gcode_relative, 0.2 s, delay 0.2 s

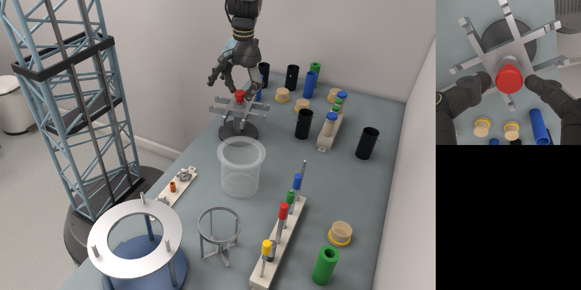R 500 159 179, 0 0 -100, -97 23 0, 43, tips 0 -34 175, 30 105 171, 0 32 178, -30 105 172. Base. Camera 917 -676 746, -39 65 -65, 86 51 0

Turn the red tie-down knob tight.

G91 G1 X0.0 Y0.0 Z0.0 A0.0 B0.0 C5.0 S44.8
M100 (index) 0.0 3.0 -2.5
M100 (ring) 0.0 3.8 -3.5
